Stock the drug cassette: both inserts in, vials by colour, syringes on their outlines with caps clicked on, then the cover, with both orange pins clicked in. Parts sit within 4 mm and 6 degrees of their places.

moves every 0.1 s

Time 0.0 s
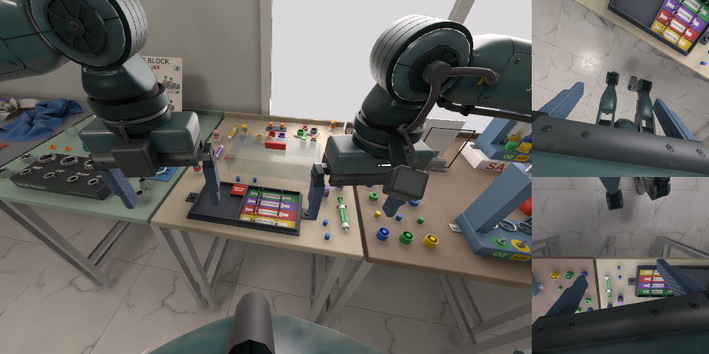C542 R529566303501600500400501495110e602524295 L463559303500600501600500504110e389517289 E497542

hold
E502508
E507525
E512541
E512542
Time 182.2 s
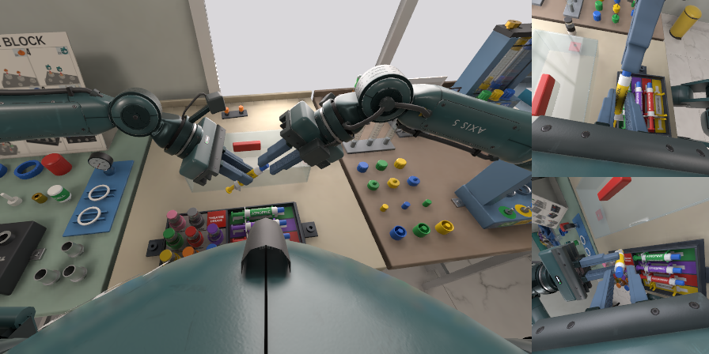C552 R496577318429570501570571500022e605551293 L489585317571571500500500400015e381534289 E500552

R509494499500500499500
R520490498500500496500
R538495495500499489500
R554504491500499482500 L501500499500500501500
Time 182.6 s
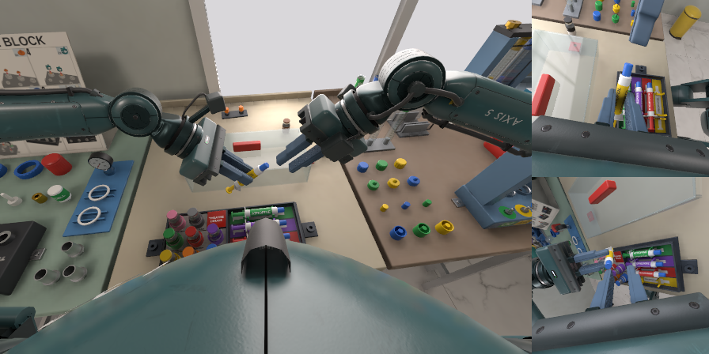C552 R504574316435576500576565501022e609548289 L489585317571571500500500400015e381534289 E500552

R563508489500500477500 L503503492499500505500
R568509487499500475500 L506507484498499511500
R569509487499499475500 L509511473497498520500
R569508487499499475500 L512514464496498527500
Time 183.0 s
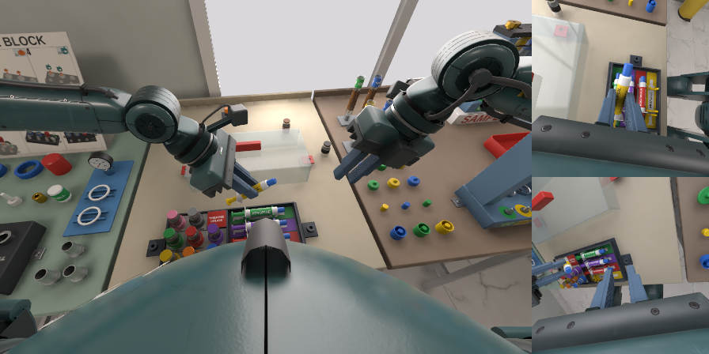C552 R536578311467595500595533501022e618541279 L491589309554584498502497400015e387528295 E500552

R568507487500499475500 L514516456496497532500e564461538
R564507488500499477500 L513517453495496534500e581464536
R551505491500500481500 L511519456496496532500e585476529
R535503494500500487500 L510521463496497527500e578490520
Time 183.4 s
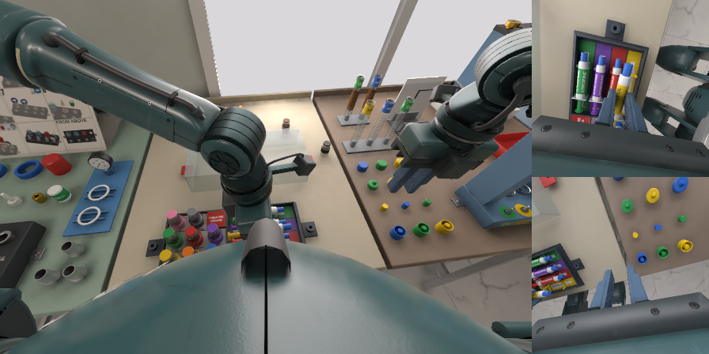C552 R559580307496600500600504501022e624538268 L496597291511599495509494401015e417515309 E500552

R517501497499500493500 L506521477497498516500
R506501499499500497500 L503519489498499507500
L500511497
L500504499
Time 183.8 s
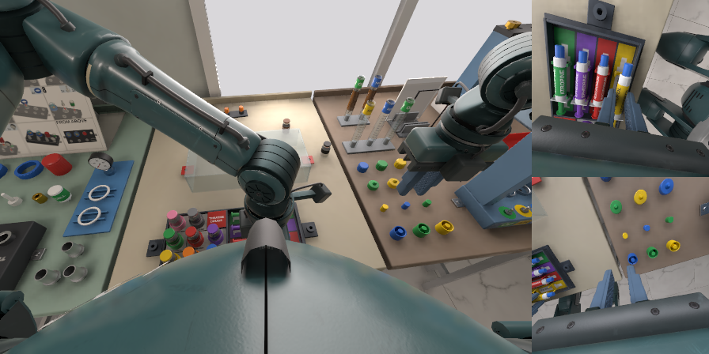C552 R562581306500600500600500502022e625538267 L497603286500600493511493401015e432516312 E500552

hold
hold
hold
L499501501498500500500
L499503501496500499500
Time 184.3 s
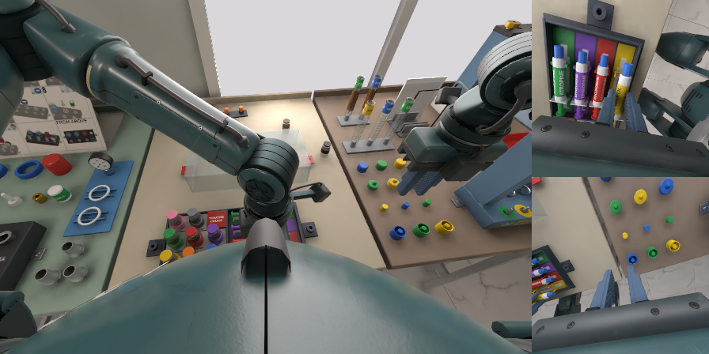C552 R562581306500600500600500502022e625538267 L497604287500600491511491401015e432517312 E500552

L499505501
L499506500498500500500
L499506499499500500500
L500506499
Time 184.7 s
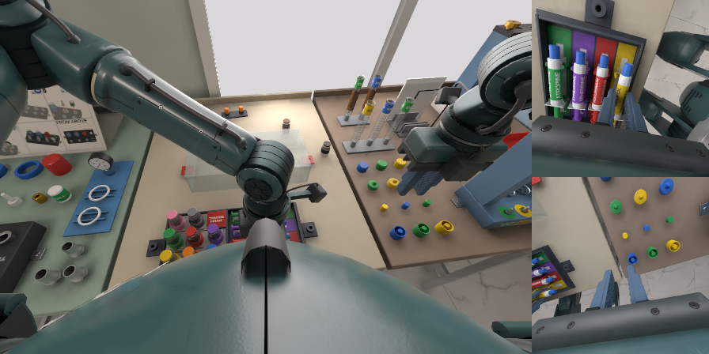C552 R562581306500600500600500502022e625538267 L496606286501599488511488401015e430520313 E500552

L500506500
L500506500
L500506500
L500506501
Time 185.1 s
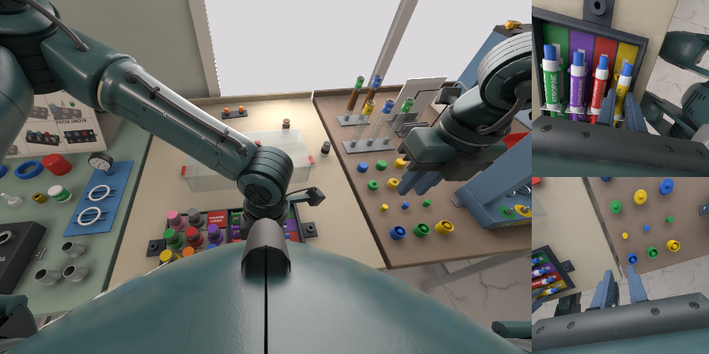C552 R562581306500600500600500502022e625538267 L496609286501599488511488401015e431521313 E500552

L500506501
L500505501
hold
L500501500
L500500500
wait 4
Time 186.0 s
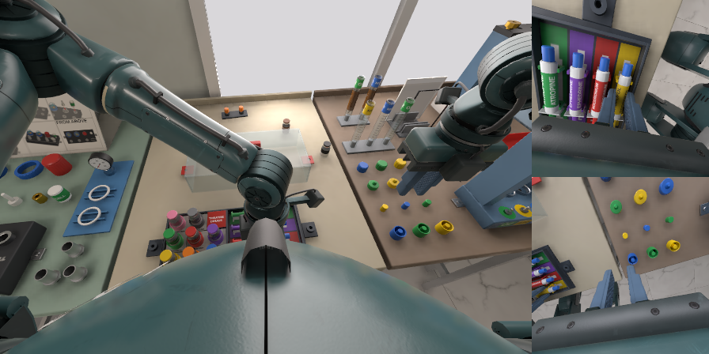C552 R562581306500600500600500502022e625538267 L496610287501599488511488401015e431522314 E500552

hold
L500500500500500500510
L500500500500500500507
hold
hold
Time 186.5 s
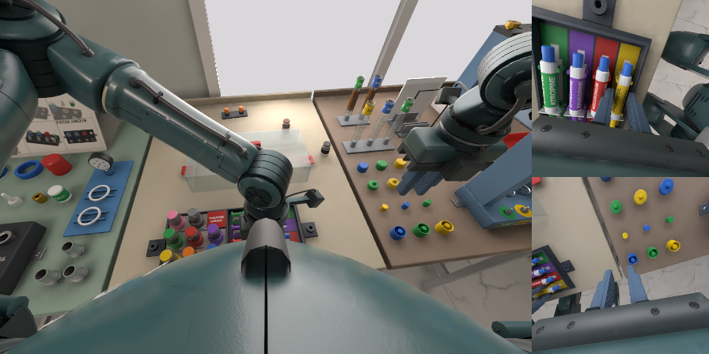C552 R562581306500600500600500502022e625538267 L496610287501599488511488401022e431522314 E500552

hold
hold
L500493501
L500487503
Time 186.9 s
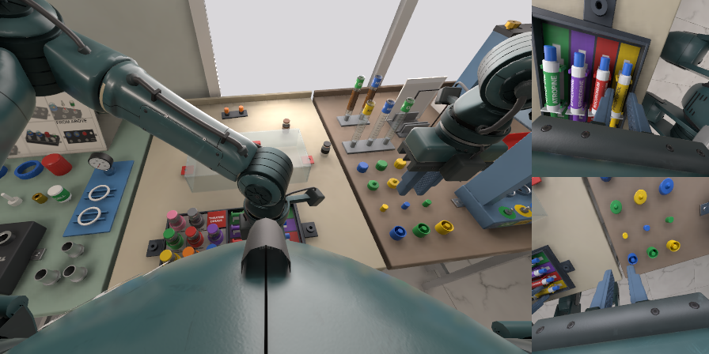C552 R562581306500600500600500502022e625538267 L496608287501599488511488401022e431522313 E500552

L499487508503500500500
L499491513507500501500
L499495516508500501500
L500497516507500501500
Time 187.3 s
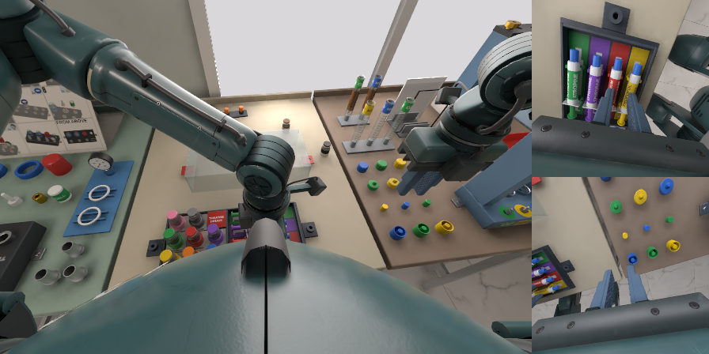C552 R562581306500600500600500502022e625538267 L496605292500600496511496401022e430518313 E500552

L500499511505500500500
L500500504502500500500
hold
hold
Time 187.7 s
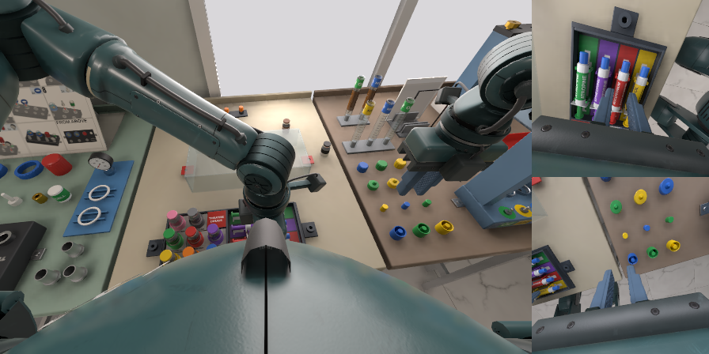C552 R562581306500600500600500502022e625538267 L496605294500600500511500401022e430517312 E500552

L499503500500500500497
L498506500
L499509500500499500500
L500509499
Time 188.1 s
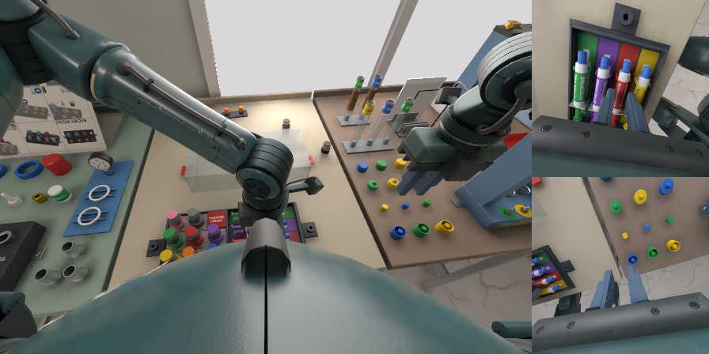C552 R562581306500600500600500502022e625538267 L496607294500600500512500401019e430518313 E500552

L500509499
L500508500
hold
L500502500
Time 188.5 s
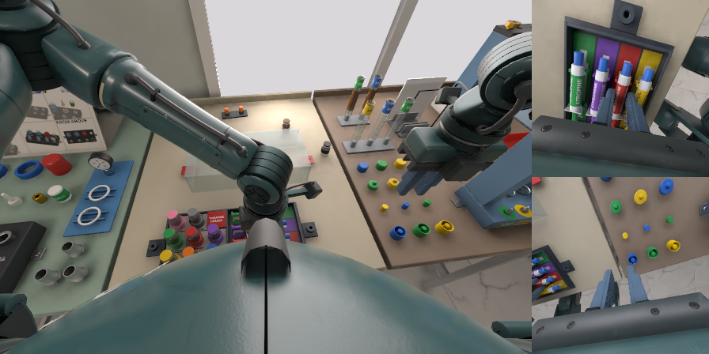C552 R562581306500600500600500502022e625538267 L496610294500600500512500401019e431520313 E500552

hold
L500500500500500500481
hold
hold
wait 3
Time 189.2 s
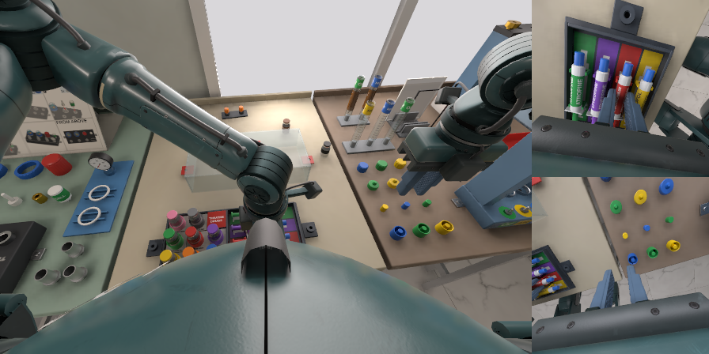C552 R562581306500600500600500502022e625538267 L496610294500600500512500401016e431520313 E500552

L500499499497500500500
L500499499494500500500
L500499499492500499500
L500499499491500499500e492505500
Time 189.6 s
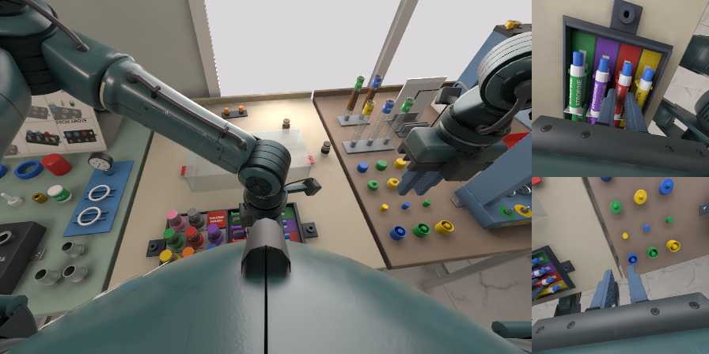C552 R562581306500600500600500502022e625538267 L496610294501600493512493401016e429522313 E500552

L500500499493500499500
L500502499495500499500
hold
hold
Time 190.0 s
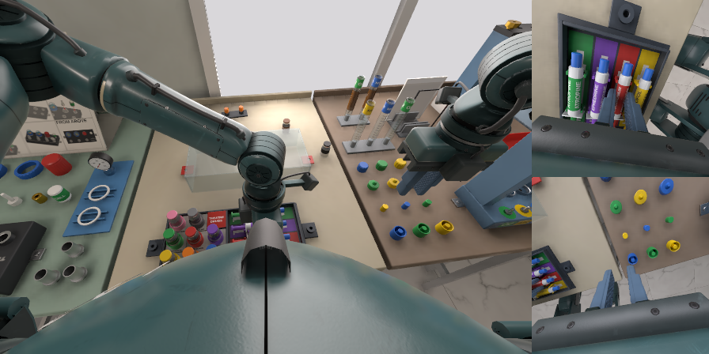C552 R562581306500600500600500502022e625538267 L496610294502599485511485402016e427524313 E500552

hold
L499500499500500500510
L499500499500500500504
hold
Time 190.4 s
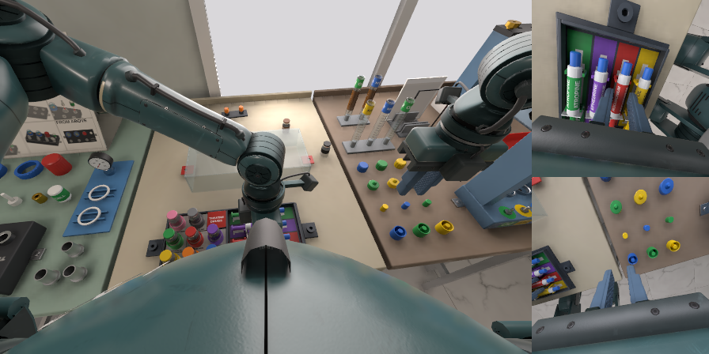C552 R562581306500600500600500502022e625538267 L496610294502599485511485402020e427524313 E500552

hold
hold
hold
L500495501
L500490501
